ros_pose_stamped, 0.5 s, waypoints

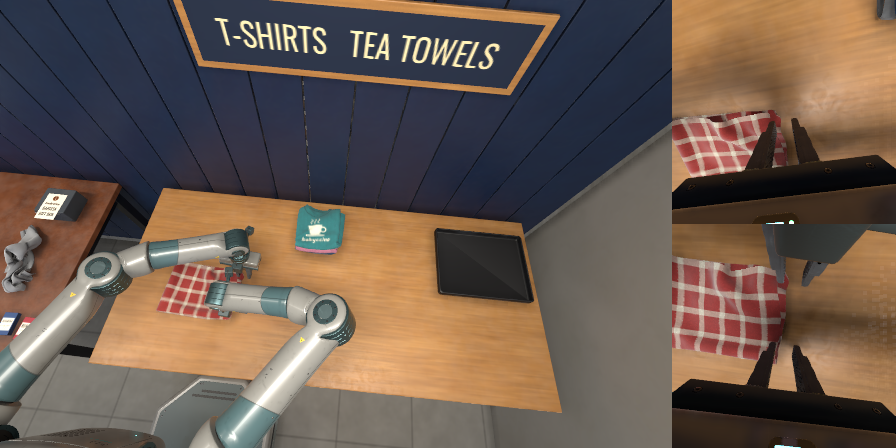R 495 -153 850, 8 12 -99, -5 -99 -13, 31. L 622 -157 850, -6 12 -99, -4 -99 -12, 29. Base. Camera 278 -496 1970, 47 2 -88, 10 -99 4
right_pose: {position: {x: 0.4952, y: -0.1532, z: 0.8505}, orientation: {x: -0.997, y: 0.027, z: -0.040, w: 0.062}}
right_gripper: {position: 0.0312}
left_pose: {position: {x: 0.6219, y: -0.1565, z: 0.8501}, orientation: {x: -0.998, y: 0.016, z: 0.031, w: 0.059}}
left_gripper: {position: 0.0286}
base: {forward: 0.0000, left: 0.0000, turn_left: 0.000}

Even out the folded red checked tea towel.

right_pose: {position: {x: 0.4824, y: -0.1531, z: 0.8863}, orientation: {x: -0.995, y: 0.073, z: -0.017, w: 0.060}}
right_gripper: {position: 0.0402}
left_pose: {position: {x: 0.6273, y: -0.1235, z: 0.8891}, orientation: {x: -0.998, y: 0.053, z: 0.032, w: 0.032}}
left_gripper: {position: 0.0382}
base: {forward: 0.0000, left: -0.0001, turn_left: 0.000}
